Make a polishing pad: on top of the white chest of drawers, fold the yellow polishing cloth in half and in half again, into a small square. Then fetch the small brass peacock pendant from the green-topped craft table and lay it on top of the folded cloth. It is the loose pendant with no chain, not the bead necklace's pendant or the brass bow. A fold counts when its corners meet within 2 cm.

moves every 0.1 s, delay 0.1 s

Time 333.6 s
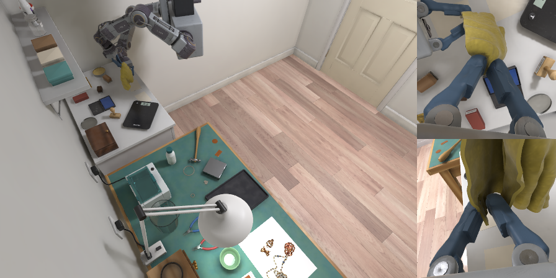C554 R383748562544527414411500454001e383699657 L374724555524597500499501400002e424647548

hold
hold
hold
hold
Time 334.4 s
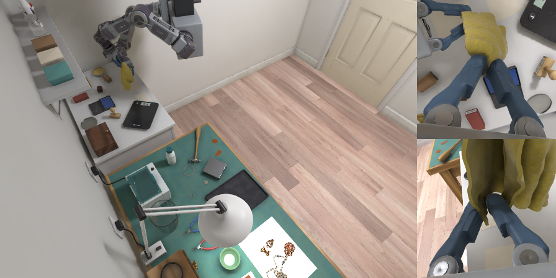C554 R383748562544527414411500454001e383699657 L374724555524597500499501400002e424647548

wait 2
R497499505504500502500 L500501503500493500500
R494498511507501504500 L500501505500486500500
R491497516510501505500 L500502508500480500500
R490497518512501506500 L500502508500478500500
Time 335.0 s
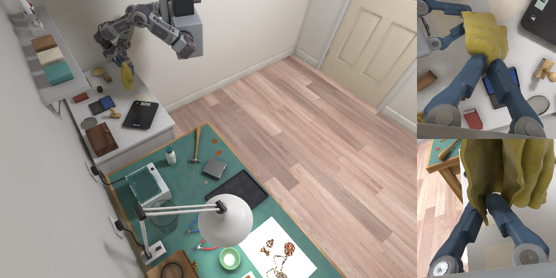C554 R383748563544530415411500454001e383697657 L374724556524597502504501400002e423647548

R491497518512501506500 L500502509500477500500
R491497518512501506500 L500502509500477500500
R491497519512501506500e501478509 L500502509500477500500
R491497518513501506500e502476507 L500502509500476499500
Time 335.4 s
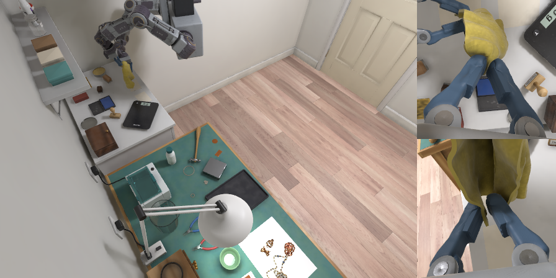C554 R380747569540543419410500456001e382689660 L374724558523597507528500404002e424647545

R490497518513501506500 L499502508500476500500
R490497518513501506500 L499502509500476500500
R490497518512501506500 L499501509500477500500
R490496519512501506500 L500501509501477500500
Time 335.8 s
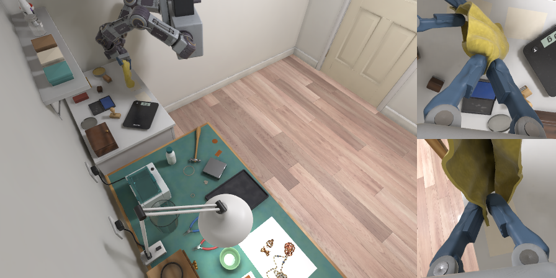C554 R377746575536556425410501457001e383681662 L374725561521597513552500415002e424647543

R490496519513501506500 L500502509501477500500
R490496519513501506500 L499502510500476500500
R490496519513500507500 L499502511500476500500
R490496520513500507500 L499502511500476500500
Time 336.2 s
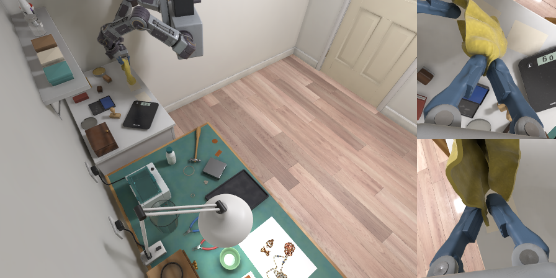C554 R374745581531568433409500458001e385674663 L374726564517597518572501430002e424646540

R489495520513500507500 L499503512500477500500
R489495521514500507500 L499503513500477500500
R488494521514499507500 L498503514500477500500
R488494522514498507500 L498503515500477500500
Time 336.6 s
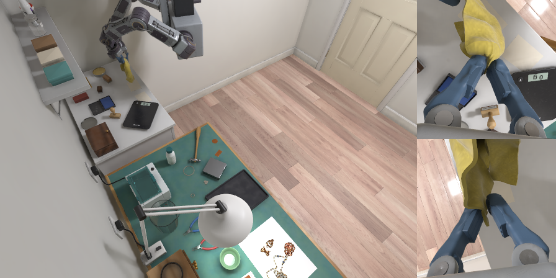C554 R371743587526578443409500458001e386667662 L374727568511597521587501451002e424646538

R488493522514498508500 L498504515499477500500
R488493522514498508500 L498504515499476500500
R488493522515497508500 L498504516499476499500
R487493523515497508500 L498504517499476499500
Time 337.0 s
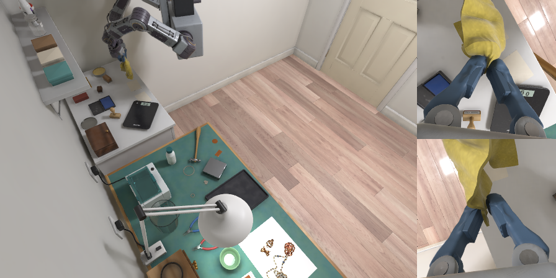C554 R367741594520588456410499456001e389659659 L373728572506597523597500475002e424647538

R487492522515497508500e508483488 L498504518499477500500
R487491523515497508500 L498505519499477500500
R487491523515496508500 L498505518499477500500
R486491523515496508500 L498505518500477500500
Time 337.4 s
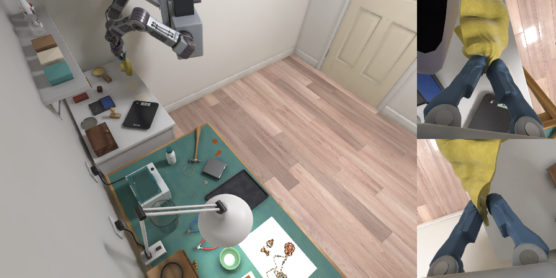C554 R363739601513595471412498453001e392654656 L372729578500597523600500500002e423647540

R486491523515496508500 L498504518500477500500
R487491523515496508500 L498504518499476500500
R487491523515496509500 L498504519499476500500
R487491523515496509500 L498505518499476500500
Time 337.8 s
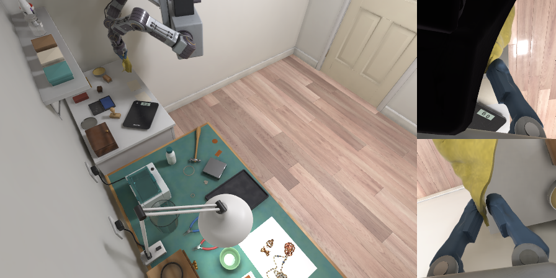C554 R359736608506599487414499449001e395649651 L372731584495598521597500525002e422648542

R487491523515497508500 L498505518499477500500
R487491521514497507500 L498504517499479500500
R491494515510498505500 L498503512499485500500
hold
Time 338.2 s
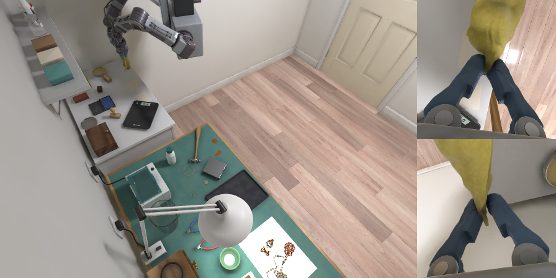C554 R355733616498600503416500446001e398645645 L371732589490598518587500549002e421650546

R498499503
hold
hold
hold
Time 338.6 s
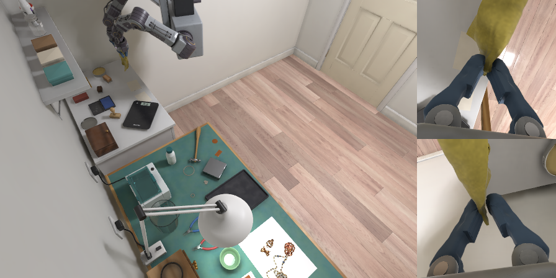C554 R354732618495600508416500445001e399645644 L371733591489598517583500555002e421651548

R500500500
hold
hold
hold
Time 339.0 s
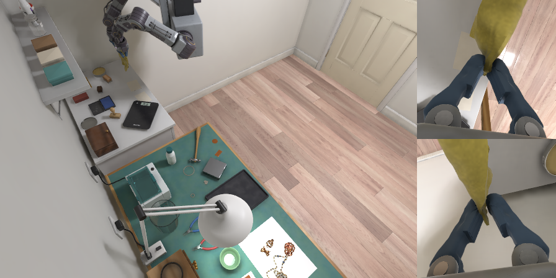C554 R354732618495600508416500445001e399645644 L371733591489598517583500555002e421651548

hold
hold
hold
hold
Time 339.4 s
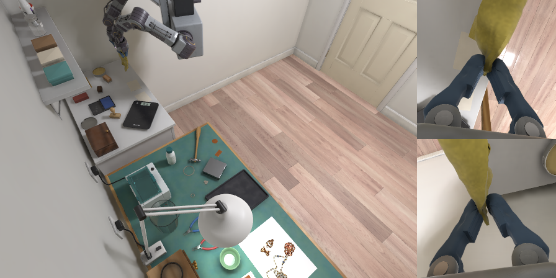C554 R354732618495600508416500445001e399645644 L371733591489598517583500555002e421651548

hold
hold
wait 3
R507499505 L507499505
R514498511 L515498511
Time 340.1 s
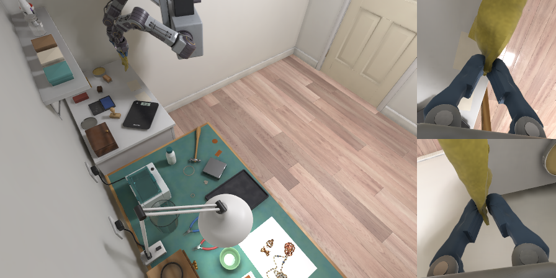C554 R354732618495600508416500445001e399645644 L371733591489598517583500555002e421651548

R524497519 L525497519
R531495525 L532496524
R535495528 L536495527
R536495529 L537495528
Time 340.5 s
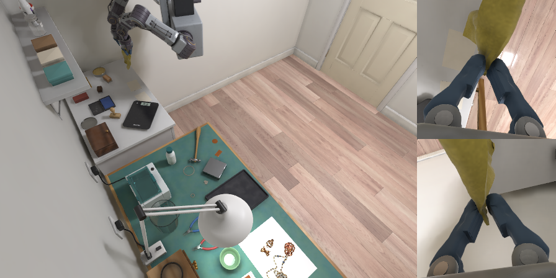C554 R361731623494600508416500445001e402641649 L378732596488598517583501555002e423648549

R532495527e517488530 L533496525
R527496522 L527497521
R518497515 L518498513
hold
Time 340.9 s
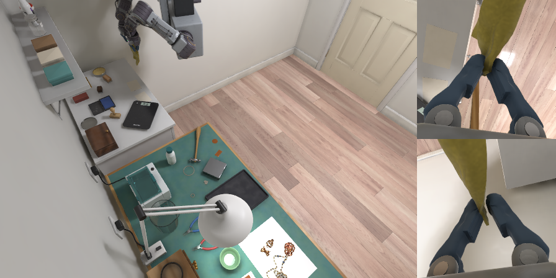C554 R371730631494600508416500445001e407637658 L389730604488598517583501555002e426645552

hold
hold
hold
L500500500
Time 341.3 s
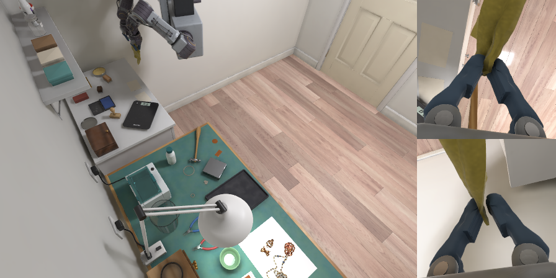C554 R372730633495600508416500445001e409636660 L390730605488598517583500555002e426645552

hold
R500503500 L500503500
R500509500e500509500 L500509500e498511498
R500518500e500518500 L500518500e498520498
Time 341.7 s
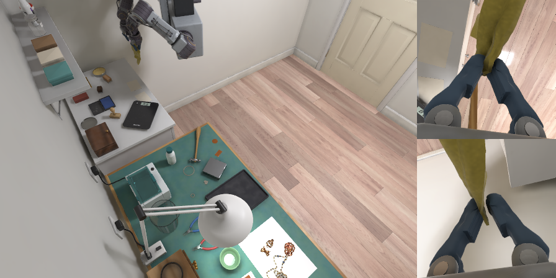C554 R372730633495600508416500445001e409636660 L390730605489598517583500555002e426645552

R500527500e499527500 L500527500e498528498
R500534500e497531499 L500533500e498531500
R500534500e497531500 L500533500e499531501
R500532500e498530500 L500532500e499530501
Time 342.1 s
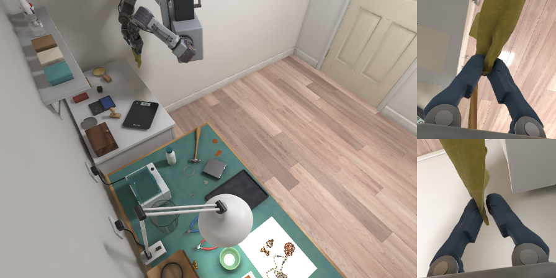C554 R372739633495600508416500445001e408643660 L390739605489598517583500555002e425652552

R500528500e500528500 L500529500e500528500
R500528500e501528500 L500528500e500528500
R500527500e501528500 L500527500e501528499
R500528500e501528500 L500527500e501528499
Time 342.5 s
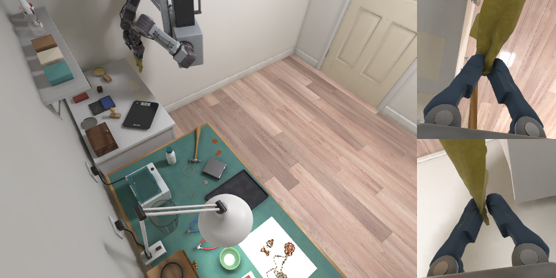C554 R372748632495600508416500445001e408652660 L390748605489598517583500555002e425661552

R500524500e503527501 L500524500e502527499
R500517500e504521502 L500517500e502521499
R500509500 Le502512499
hold
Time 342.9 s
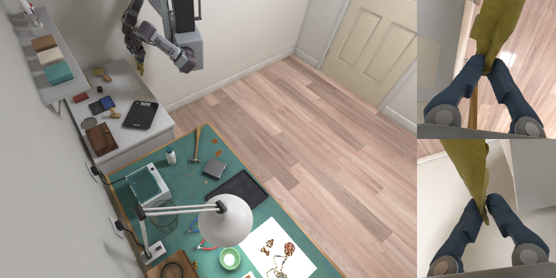C554 R372755632495600508416500445001e408660660 L390755605489598517583500555002e426670552

hold
L500501500
hold
hold
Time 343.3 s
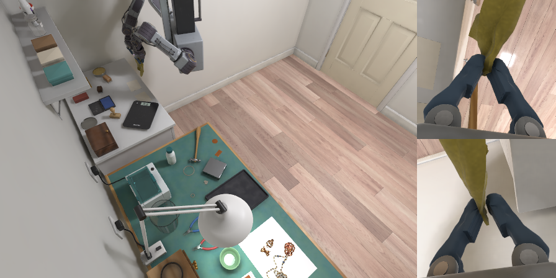C554 R372755632495600508416500445001e409662660 L390756605489598517583500555002e426671552

hold
hold
hold
R494505496501500499500 L494505496
R487510491502500497500 L487511491
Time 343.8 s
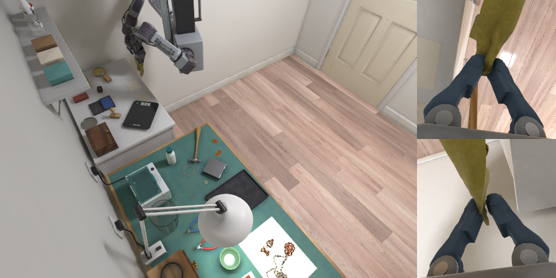C554 R372756632495600508416500445001e409662660 L390756605489598517583500555002e426671552

R479516486504499495500 L479516486
R475519482505499493500 L475519482
R473521481505499493500 L473521481
R472522481505500493500 L472522480
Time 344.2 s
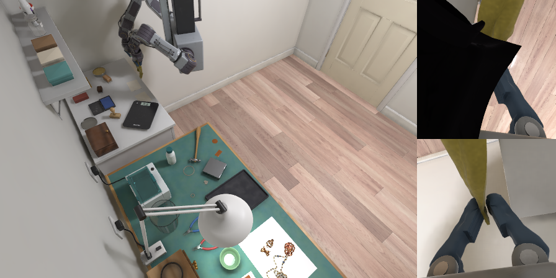C554 R367759629499599512417506445001e403665653 L385760602489598517583500555002e423674551

R472521481505500493500 L471521480500500500500
R472520481505500494500 L471520480
R472519481504500495500 L472519480
R472517481503500496500 L472518480
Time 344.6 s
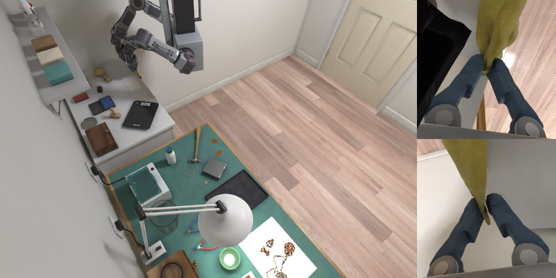C554 R358766623508598517418516445001e396675641 L376766596489598517584500555002e419679550

R472516481502500496500 L472516481
R472514481502500497500 L472514481
R472514481502500498500 L473513481
R472513481502500499500 L473512481
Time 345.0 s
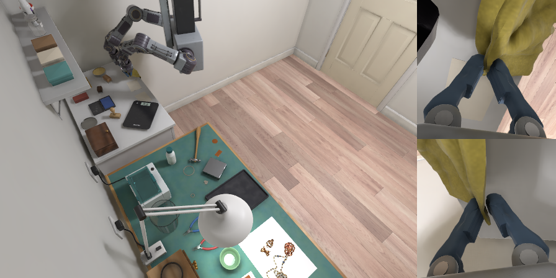C554 R349771618513597520419522446001e392686630 L367772590489598517584500555002e416685550

R473512482501500499500 L474512482
R475511483 L475511483
R477509484 L477510485
R479509485 L479509486
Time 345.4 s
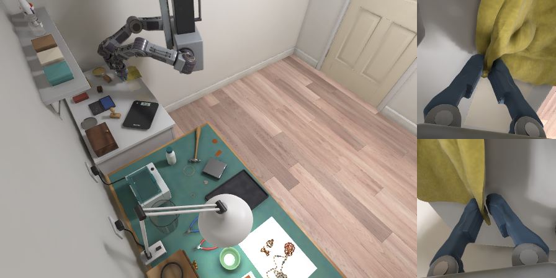C554 R341775612515597522419524447001e390700622 L359775584489598517584500555002e413691550

R481508487 L482508487
R484507489e495545508 L483507489
R490505493501499500500e496530513 L488505492
Re497515510
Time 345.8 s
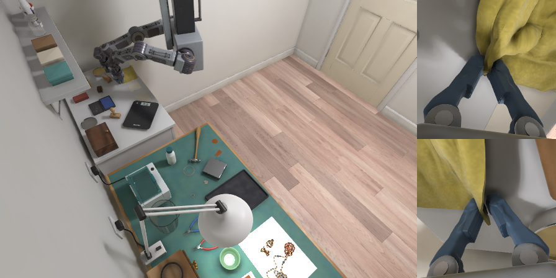C554 R335778607515597521419524447001e389716621 L353778580489598517584500555002e412697550

hold
hold
hold
hold
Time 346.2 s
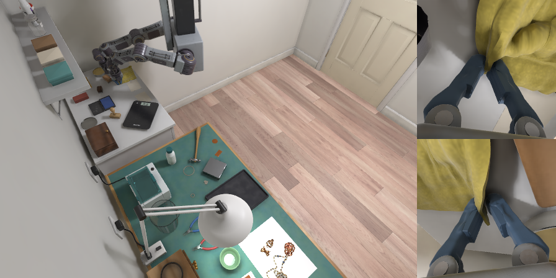C554 R334778606515596522419525446001e388720623 L351779579489598517584500555002e412699550

hold
hold
R499500500 L500502500
R499501500500500500511 L499504499500500500510
L497503498
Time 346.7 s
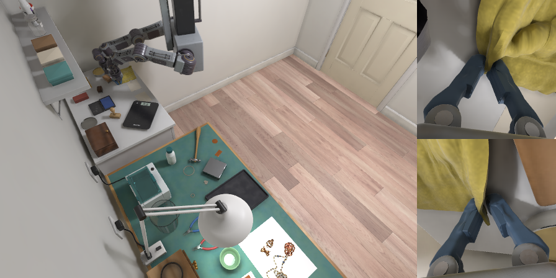C554 R333778606515596522419525446001e388720623 L351779579489598517584500555002e412699550

L496502496
L497502497
hold
L499502499
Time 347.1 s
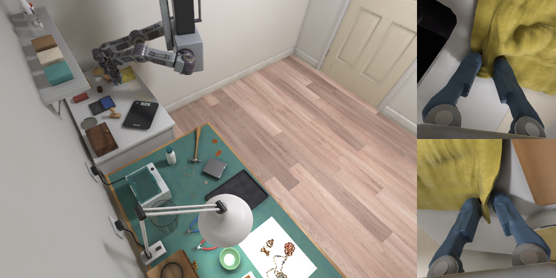C554 R333778607515596522419525446012e388722624 L350779578489598517584500555012e411700550

hold
hold
hold
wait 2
R498500499497501503506 L498502498500500500510
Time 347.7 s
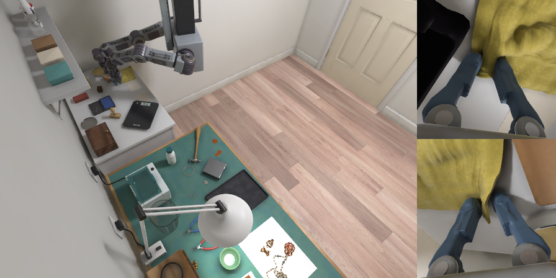C554 R333778607515596522419525446012e388723624 L349779578489598517584500555012e411701550

R497500498495501507500 L496502497500500500514
R497499498493501510500 L495502496
R497498498493500511500
R497498498493500511500 L497502498
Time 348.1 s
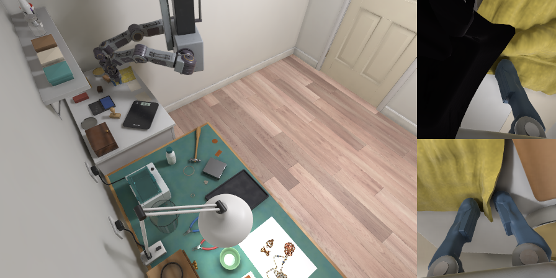C554 R333778606508598517418517446017e388712623 L348778577489598517584500555024e411701550

R500496499494500509500 L499501499
R501491500 L500495500
R500483499497500503507 L500487499500500500507
R501476501497500501500 L503477500
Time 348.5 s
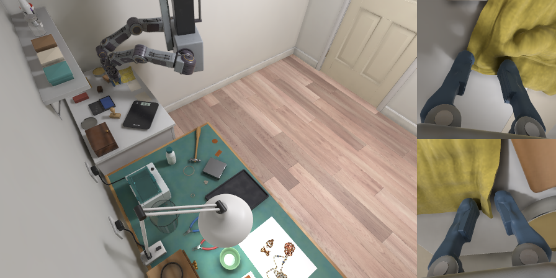C554 R332777606499599512417506445018e390701623 L348778577489598517584500555026e411702551

R504472505497500500520 L508471502500500500517
R509474510495500498500 L515472504501500500500
R513478513494500497520 L520476506501500501515
R516481515493500497500 L524479507502500501500
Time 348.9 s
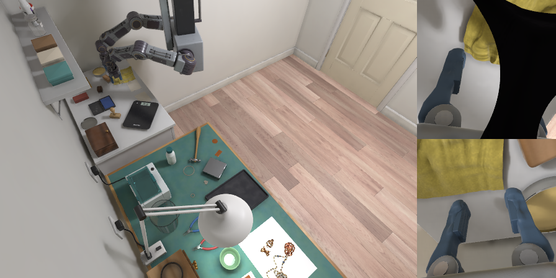C554 R334769607499600508417504445040e392693625 L350770577489598517584500555044e413695549

R517482517492500497519 L526480507502500501516
R518483517492500497500 L527481508
R518484517492500496518 L527481508502500501515
R517485516492500496500 L526483507
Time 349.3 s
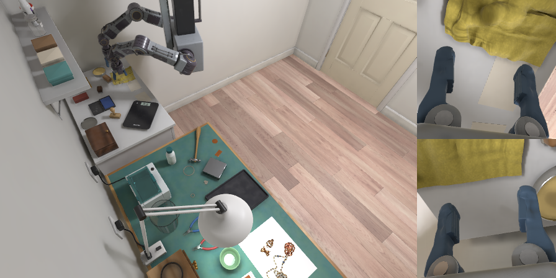C554 R339763613502600499417501445065e394683631 L358764579487597519583500555064e417685545

R515486514493501497500 L523484506502500501500
R511490510 L516489504
L509494502
R502498502499500499500
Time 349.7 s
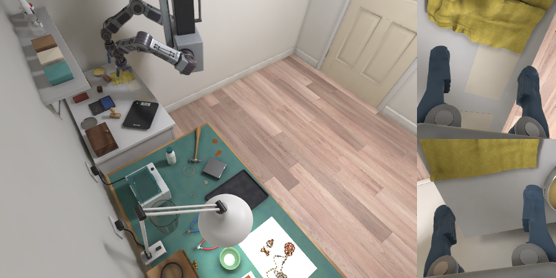C554 R343759617505600492416499445072e397676638 L365759581486597521583500555072e421678542

L501499500
R500500500
hold
R500501500500500500491 L499501501500501500491
R501504497500502500500 L496504502500503500500
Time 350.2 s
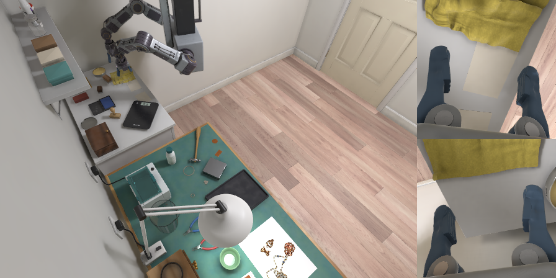C554 R344759617505599491416500445072e397676639 L366759581486597521583500555072e421677541

R503509494500505500480 L492509504500505500480
R505513491500507500500 L489513506500507500500
R506515490500509500477 L487516508500508500482
R506517489500509500500 L486517508500509500500
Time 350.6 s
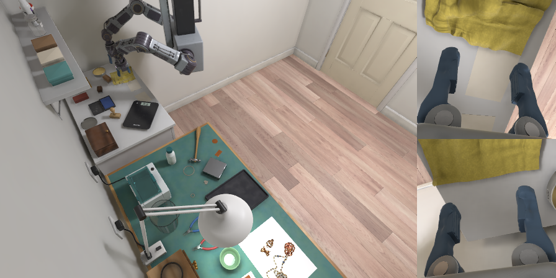C554 R344761615505599491414500448055e396676638 L364761582487597521586500552052e420679543

R506519489500509500489 L486519508500509500488
R505527490500508500500 L487526507500508500500
R504533492500506500500 L490533505500506500500
R503534495500504500500 L494534504
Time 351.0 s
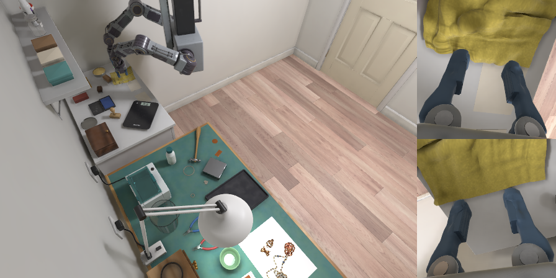C554 R346767612504599491410500457035e395678636 L359766585490597522590500543035e416686547

R502530497 L497530502
R501520499 L499520501
hold
hold
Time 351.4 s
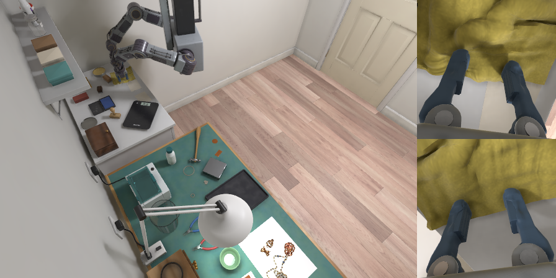C554 R347777611504599491408500460035e392684634 L358776586491597523592499540035e413693549

hold
hold
hold
R500502500 L500502500
R500504500 L500504500
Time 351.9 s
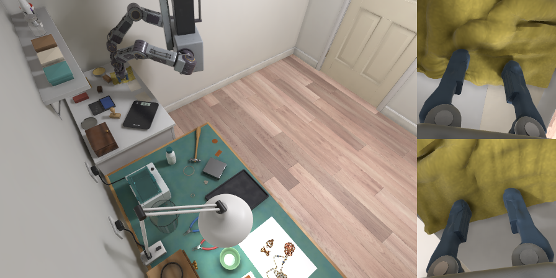C554 R347777611504599491408500460035e392684634 L358777586490597523592500540035e413694549

R500506500 L500506500
R500506500 L500506500
R500506500 L500506500
R500500500 L500500500
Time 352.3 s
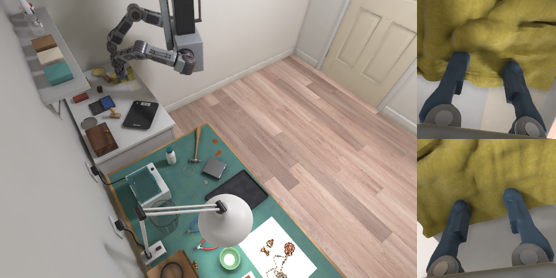C554 R347779611504599491408500460035e392685634 L358778586490597523592500540035e413695549

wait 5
R500501500 L500501500
R500502500 L500502500
R500503500
hold
hold
hold
R501504500500500500490 L501503500500500500490
R501505500500500500490 L501505499500500500490
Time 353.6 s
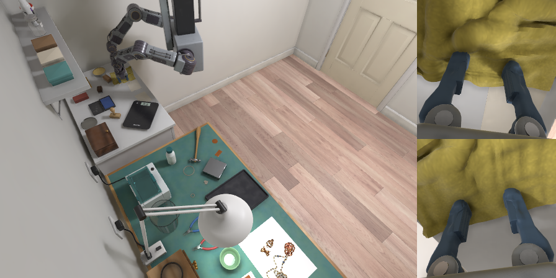C554 R347779611504600491408500460035e392685634 L358778586490597523592500540035e413695549

R501505500500500500490 L501505499500500500490
L501505500500500500490
R502505500500500500490 L502505500500500500490
R502505500500500500490 L502504500500500500490
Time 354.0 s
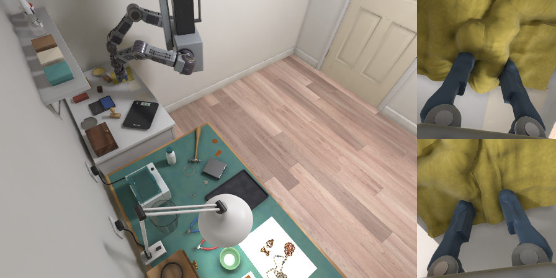C554 R346779611504600491408500460026e392685634 L357778586490597523592500540024e413695549

R502505500500500500490 L502504500500500500490
R502505500500500500490 L502504500500500500492
L502504500500500499494
R502504500 L502502500
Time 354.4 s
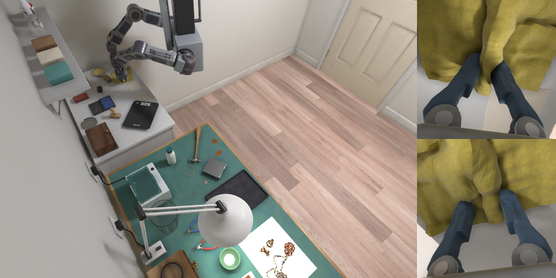C554 R346779611503600491408499460025e392685634 L357779586490597523592500540002e413695549

R503501500 L502499500499500500500
R503496500499499502490 L502494499498500502500
R501488500497499505492 L500487499497500506500
R497480499495499510493 L497479498495500510500
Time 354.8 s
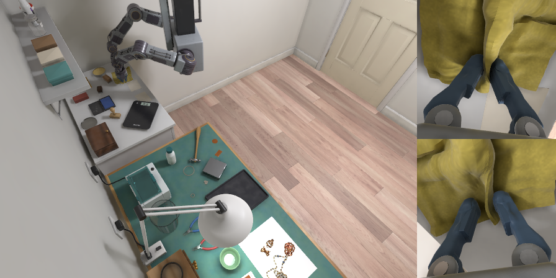C554 R347778611502600491408498460013e392685634 L358778586489597522592501540002e413694549

R492473497493500514491 L493473497493501515500
R489469495492500518500 L489469496492501518500
R485468493491500520500 L485468494491500521500
R482468492490500522500 L482468492490500522500e513478508
